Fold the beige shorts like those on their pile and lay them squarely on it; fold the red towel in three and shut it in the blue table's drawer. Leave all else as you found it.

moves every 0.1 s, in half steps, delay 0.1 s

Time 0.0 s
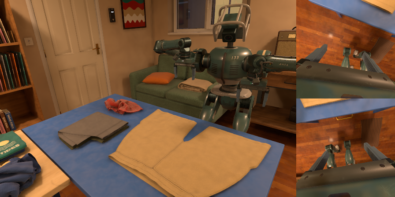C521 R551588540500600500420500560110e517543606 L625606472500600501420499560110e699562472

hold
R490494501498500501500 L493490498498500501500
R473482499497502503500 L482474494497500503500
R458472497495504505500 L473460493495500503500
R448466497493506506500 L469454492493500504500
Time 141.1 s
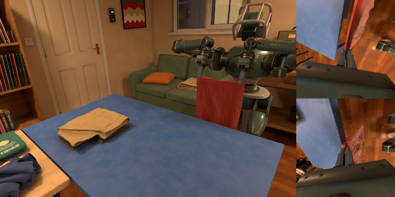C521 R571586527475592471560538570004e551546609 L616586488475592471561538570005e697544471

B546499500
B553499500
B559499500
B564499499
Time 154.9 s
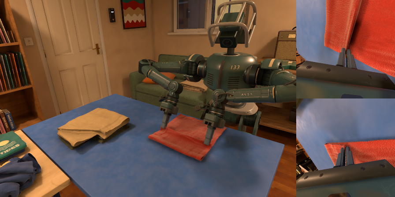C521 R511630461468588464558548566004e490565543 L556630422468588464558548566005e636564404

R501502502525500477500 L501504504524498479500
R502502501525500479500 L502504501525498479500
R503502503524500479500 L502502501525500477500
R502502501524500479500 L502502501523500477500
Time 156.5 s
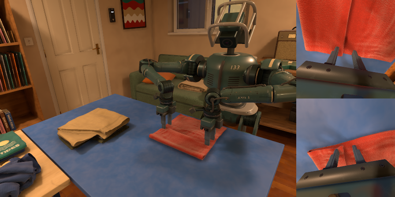C521 R516630467500600500566500575042e491564537 L560630427500600500566500575042e631565405

R526452528500498500497 L526452528500500500497
R535450540500498500495 L535450538500500500495
R544452550500500500500 L544452550
R550464557500500500497 L550464557499500498497
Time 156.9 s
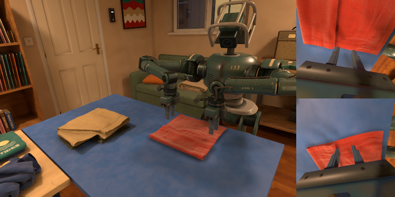C521 R521621473500600500566500575037e491560541 L566621433499600500566501575037e635560405

R551482559 L553480559e518480499
R551496559 L553496559e513486501
R547508552 L547510554e508494500
R538514542 L538516544502500499500
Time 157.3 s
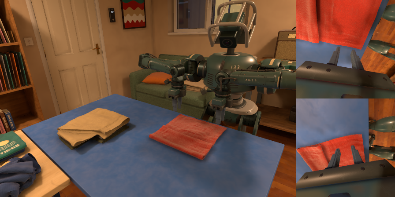C521 R532616486500600499566501575034e490557548 L577616446500600499566501575034e639556405

R523512523 L523510523
R508504508
hold
R498500501
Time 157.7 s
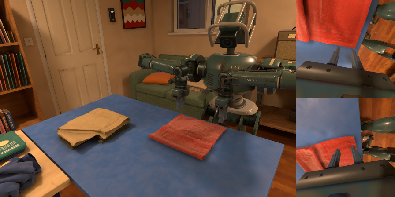C521 R538618492500600499566501575034e490558550 L582618452500600500566500575034e640557405

R497500497502502499506 L498500499500500500506
R488500487 L487500489
R477500477500500500500e501496496 L475500476
R469500469e500498494 L469502467
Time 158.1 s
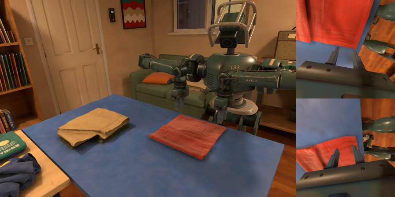C521 R536618490500600500566500575040e490558549 L580618450500600500566500575040e640557405

R468500463e501500487 L466500464
R467500461 L465500462
R465500462 L463500462
R465500462 L463500460
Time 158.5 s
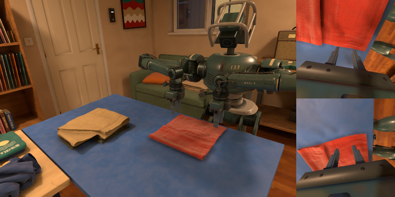C521 R530618483500600500566500575040e490558547 L574618443500600500566500575040e638558405

R465502462 L463500460
R465502462 L463502462
R468500463 L465502462
R472500464 L468500463e485498504
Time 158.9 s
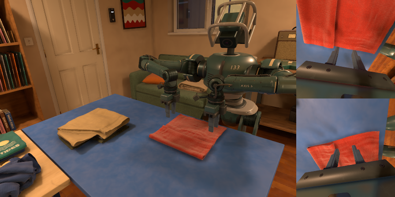C521 R522618474500600500566500575040e491559542 L566618435500600500566500575040e635560405

R472502466 L471502466e486498504
R475506467 L475504469e486502504
R478512471 L478510471e486504504
R480526472 L478524473e486514502
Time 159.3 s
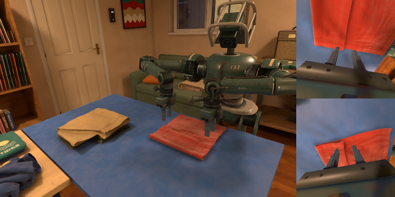C521 R516619467500600500566500575040e492559538 L560619427500600500566500575040e631560406

R482538478 L481538476e487524499
R490544486 L488544487e492520500
R497540495 L497542495
R498536501 L499536498
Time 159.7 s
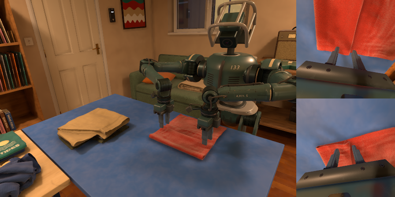C521 R513626462500600500566500575040e492563534 L556626422500600500566500575040e629564406

R500528500e499506498 L499530498
R500518500 L500518500
hold
L500502500
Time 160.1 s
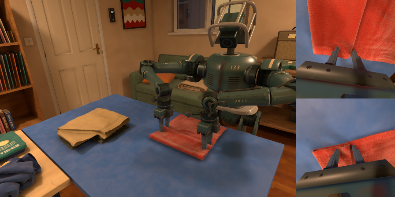C521 R512632462500600500566500575040e492565533 L556632422500600500566500575040e628566406

R500500500500500500492 L500502500500500500491
hold
R501500502
hold
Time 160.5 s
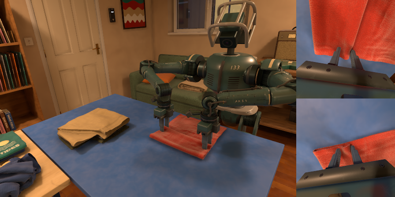C521 R512632462500600500566500575032e492565533 L556632422500600500566500575031e628567406

R500502500500500500491 L502500501500500500492
R500502500
R502500501 L501502502
R502500501500500500492 L501502502502500499492
